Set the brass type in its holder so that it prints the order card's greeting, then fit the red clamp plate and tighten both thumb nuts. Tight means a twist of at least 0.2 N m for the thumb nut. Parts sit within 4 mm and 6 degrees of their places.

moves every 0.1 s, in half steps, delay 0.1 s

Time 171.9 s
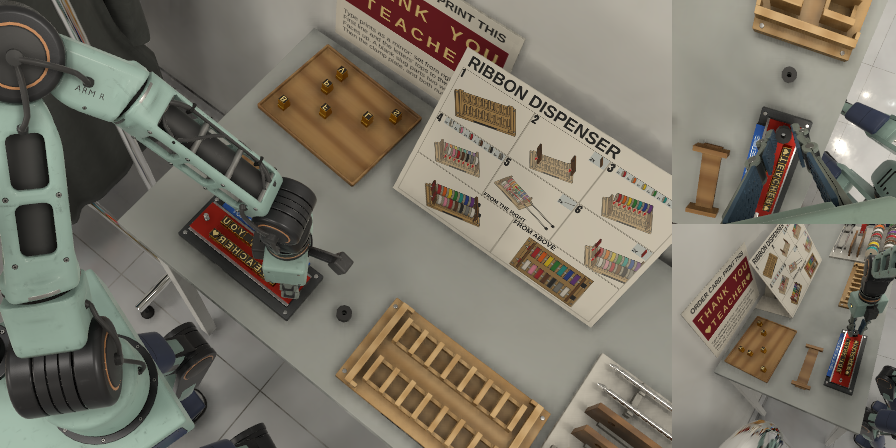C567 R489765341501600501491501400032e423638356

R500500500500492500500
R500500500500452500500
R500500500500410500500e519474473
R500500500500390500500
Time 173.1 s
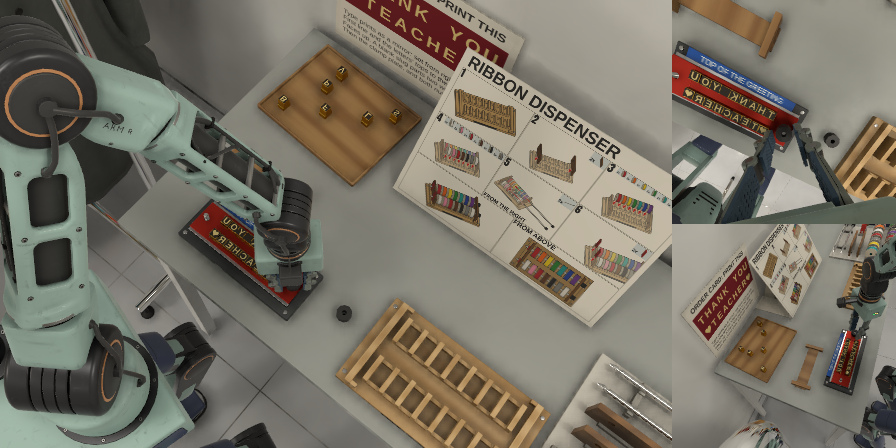C567 R489765341501600501598499520034e437624337

R500498500500386500500
R500498500500386500500e518490475
R500500500500388500500
R500500502500386500500
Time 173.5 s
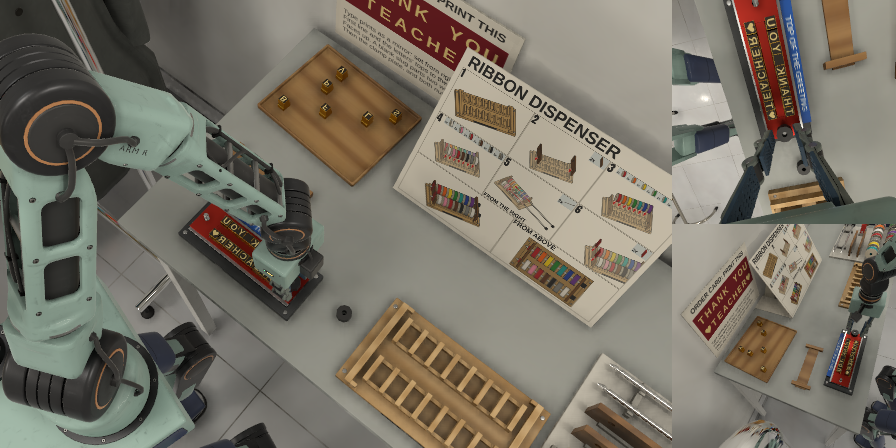C567 R489765341501600501548499588034e442621330

R500500500500386500500
R500500500500388500500
R500500500500386500500
R500500500500386500500
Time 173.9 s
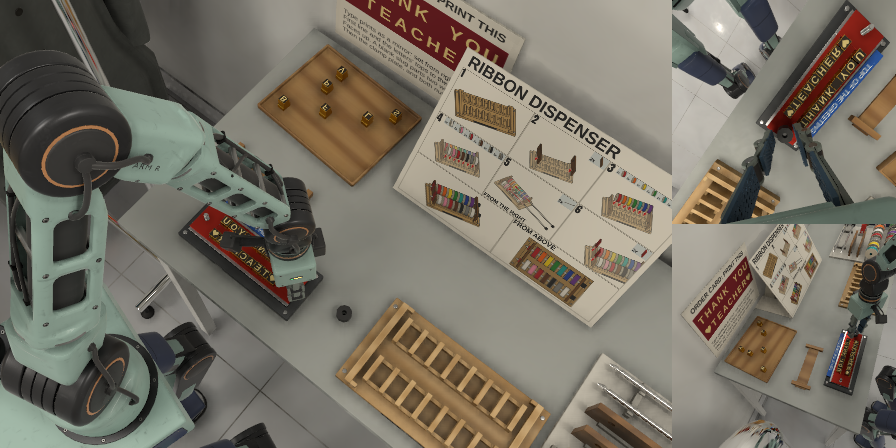C567 R489765341501600501464500593034e447619324

R500500500500384498500
R500500500500386498500
R500500500498386500500
R498500500498388500500
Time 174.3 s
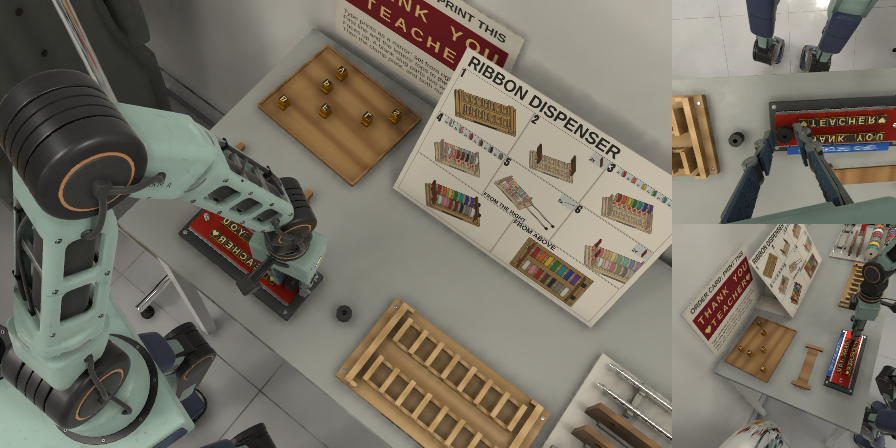C567 R489765341501600501406501533034e450618319

R500500500500388500500e511498486
R500498500500384500500
R500500500500388500500
R500500500500386500500
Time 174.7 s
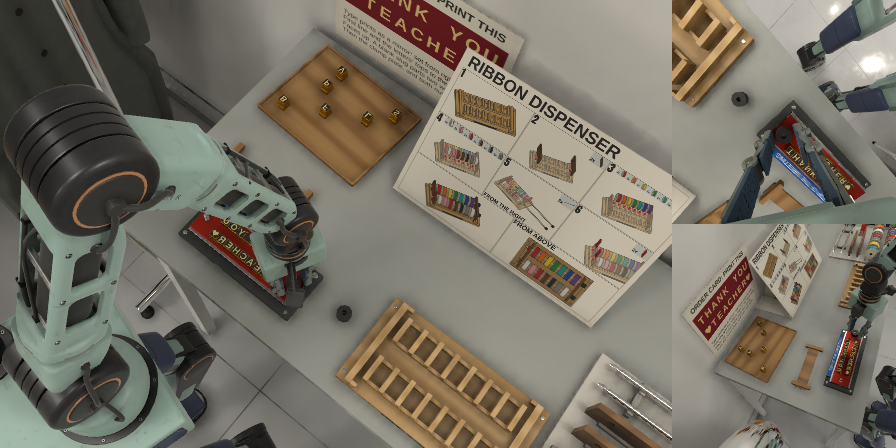C567 R489765341501600501414501450034e453618316

R500500500500386500500
R500500500500386500500
R500500500500386500500
R500500500500388500500
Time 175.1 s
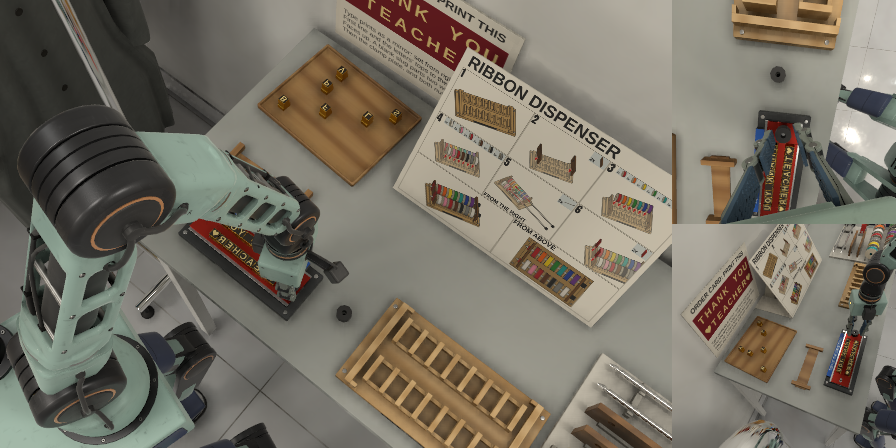C567 R489765341501600500483501402034e457618311

R500500500500396498480
R500500500500434498500
R498500500500476500500
hold
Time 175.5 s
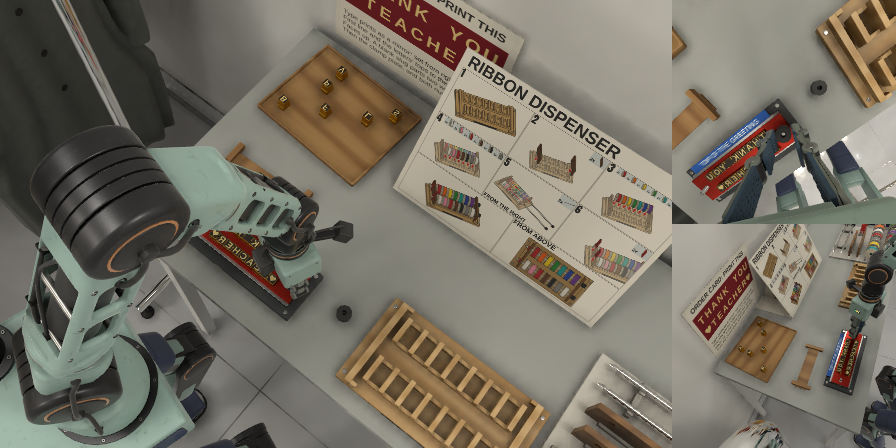C567 R489765341501600501551500414026e460619307

R500500498500510502500
R500500498500550502500
R500500498500592500500e482498521
R498500498500610500500
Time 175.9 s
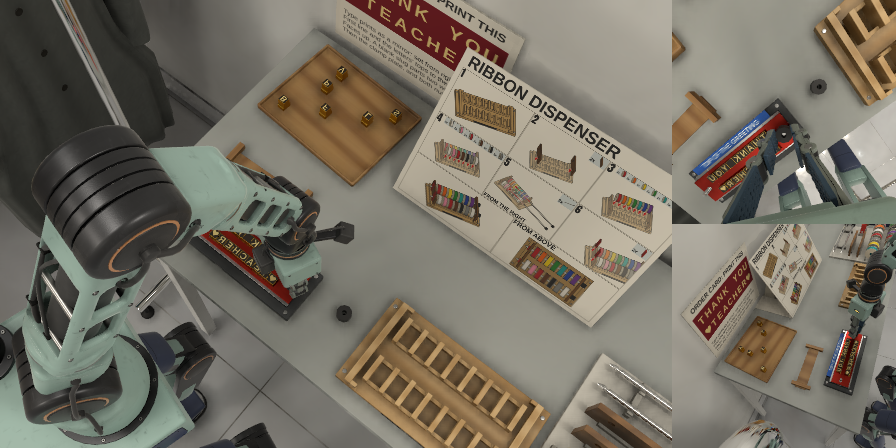C567 R489765341501600501539500408025e460619308

R500500498500614500500
R500500498500616500500
R500500498500616500500
R500500498500616500500
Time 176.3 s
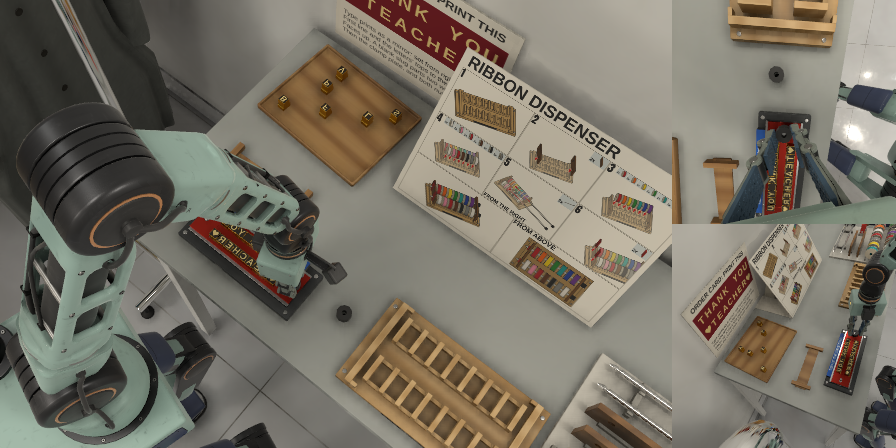C567 R489765341501600500458501409025e456618312

R500500498500614500500
R500500498500616500500
R501500496502616500500
R501500496502616500500
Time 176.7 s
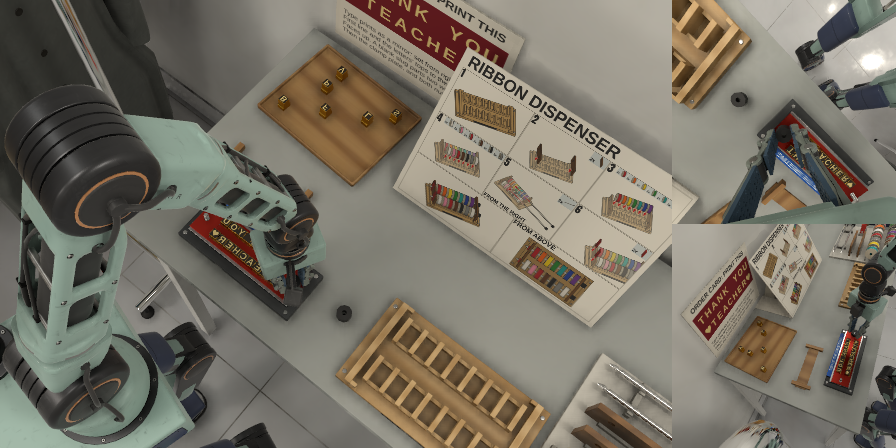C567 R489765341501600500404501473025e453618316

R501500496500616502500e480504525
R500500498500616502500
R498500498500616502500
R499500496500614502500
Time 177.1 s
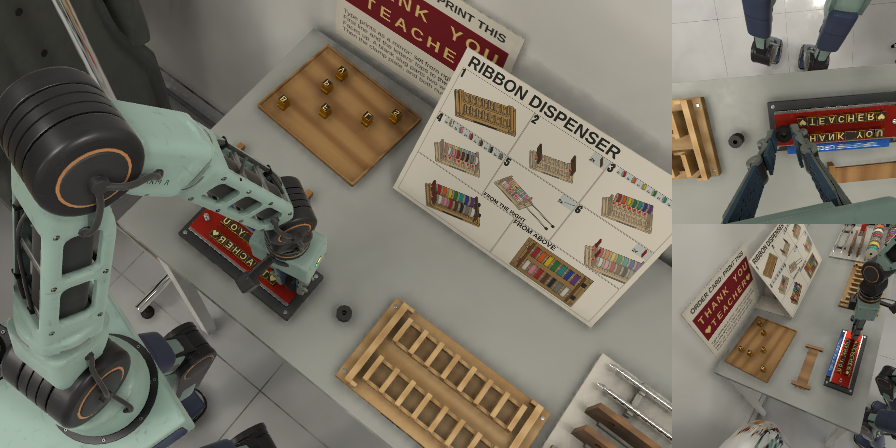C567 R489765341501600501417500556025e449619321

R501500496500616502500
R501500496500616500500
R499500496500614500500
R501500496500614500500
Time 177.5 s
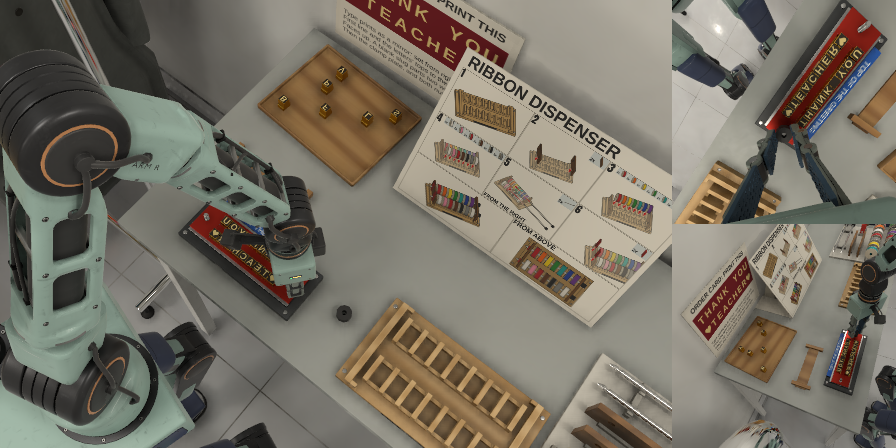C567 R489765341501600500488500599025e445620326

R501500496500614500500e476510533
R501500496500614500500
R501500496500614500500
R501500496500614500500
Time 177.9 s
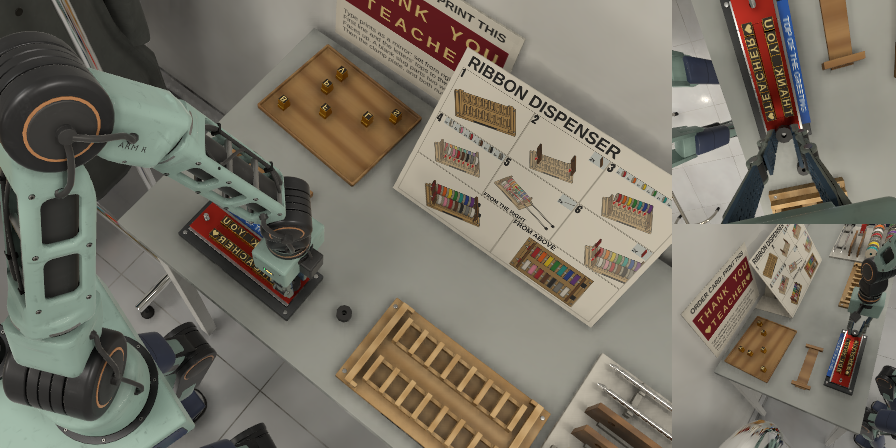C567 R489765341501600500567499574025e441622332

R501500496500614500500
R501500496500616500500e468522543
R501500496500614500500
R501500496498616500500
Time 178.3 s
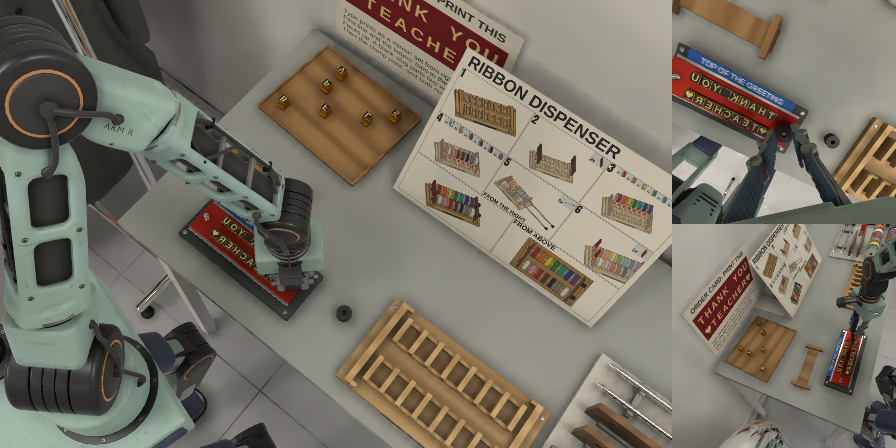C567 R489765341500600501600500499025e435625339

R501500496498616500500
R501500496500614500500
R501500496500616500500
R501500496500614502500
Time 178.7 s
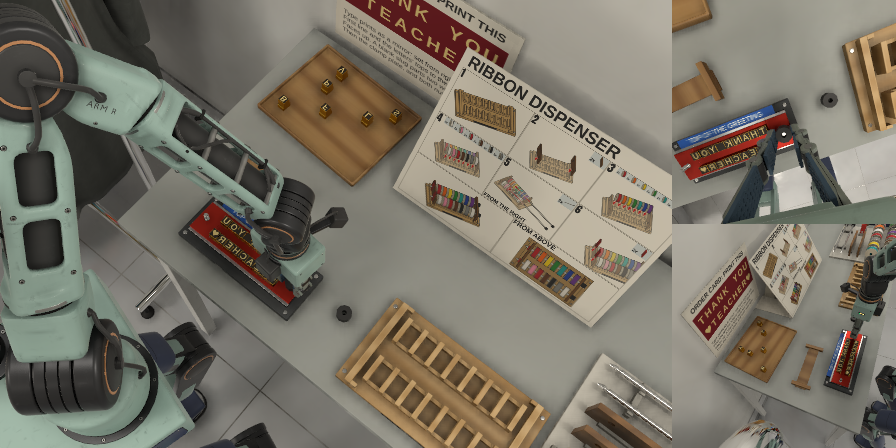C567 R489765341501600501564500423025e429631348

R503500496500608502500
R503500496500568500500
hold
hold
